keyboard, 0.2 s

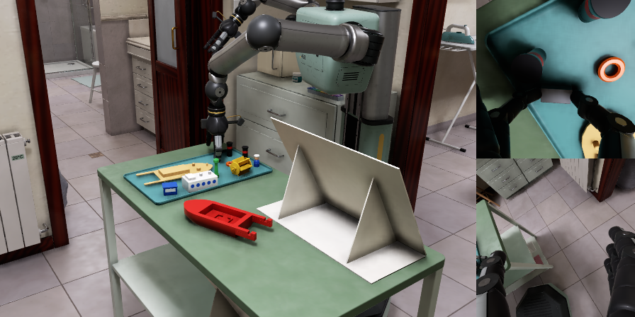R -109 351 2118, -64 73 -24, -14 20 97, 126, tips 0 -75 145, 23 74 147, 0 74 147, -23 74 147. L -70 632 1605, 0 100 2, 14 2 -99, 36, tips 0 28 145, 23 -98 133, 0 -25 146, -23 -96 135. Base. Camera 654, 0 37 93, 100 -1 0

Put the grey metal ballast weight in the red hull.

L> r3 s1 x15 thumb 0 -1 0 index 0 4 3 middle 0 1 0 ring 0 4 4
